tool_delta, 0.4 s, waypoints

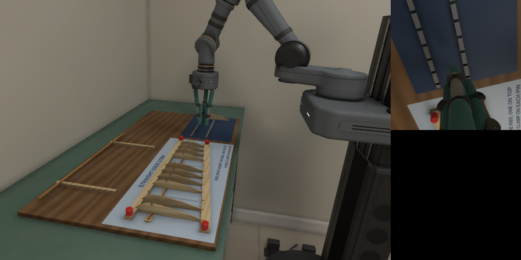R 45 349 1081, 0 100 0, 95 0 32, 18. Base. Camera 1224, 1 34 94, 100 -4 0

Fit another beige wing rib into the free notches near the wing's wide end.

R630575499500501500500
